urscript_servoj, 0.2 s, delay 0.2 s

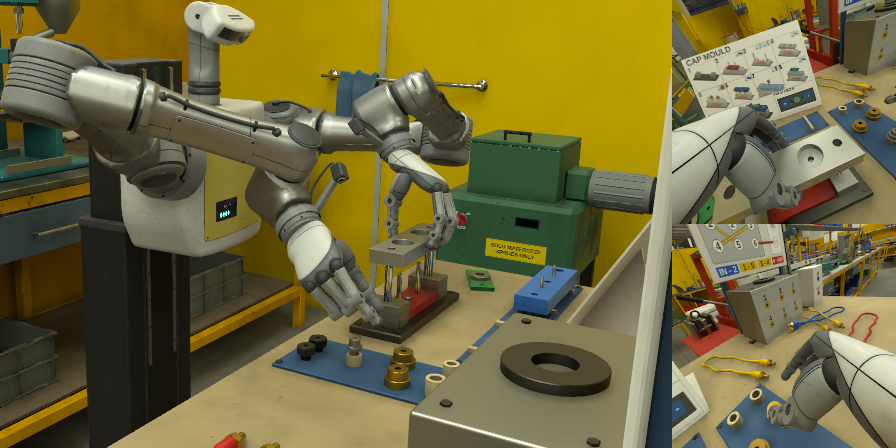R joints 119 96 -122 124 -133 65 -27, 596 -432 107, 67 21 -71, 30 -96 -1, 23, tips 14 23 134, 16 79 135, 7 47 80, -11 43 71. L joints 87 25 -51 99 -123 91 -95, 552 -153 136, -3 -30 -95, -100 8 0, 52, tips 13 -16 134, 25 -84 135, 7 -85 135, -11 -85 131. Torso joints 566. Base. Camera 963 -1408 484, -39 89 -24, 91 41 3
servoj([2.0751, 1.6713, -2.1220, 2.1625, -2.3292, 1.1263, -0.4691]) # right
rq_move(198) # right
set_thumb([0.014, 0.023, 0.134]) # right
set_index([0.016, 0.079, 0.135]) # right
set_middle([0.007, 0.047, 0.080]) # right
set_ring([-0.011, 0.043, 0.071]) # right
servoj([1.5237, 0.4291, -0.8950, 1.7252, -2.1471, 1.5842, -1.6496]) # left
rq_move(126) # left
set_thumb([0.013, -0.016, 0.134]) # left
set_index([0.025, -0.084, 0.135]) # left
set_middle([0.007, -0.085, 0.135]) # left
set_ring([-0.011, -0.085, 0.131]) # left
set_torso([0.566])
set_base([0.000, 0.000, 0.0000])

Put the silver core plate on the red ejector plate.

set_index([0.016, 0.078, 0.135]) # right
set_middle([0.006, 0.047, 0.079]) # right
servoj([1.5146, 0.4322, -0.9053, 1.7373, -2.1542, 1.5746, -1.6561]) # left
rq_move(164) # left
set_thumb([0.014, -0.045, 0.127]) # left
set_index([0.023, -0.068, 0.132]) # left
set_middle([0.007, -0.077, 0.133]) # left
set_ring([-0.011, -0.081, 0.131]) # left
set_base([0.000, 0.000, -0.0001])
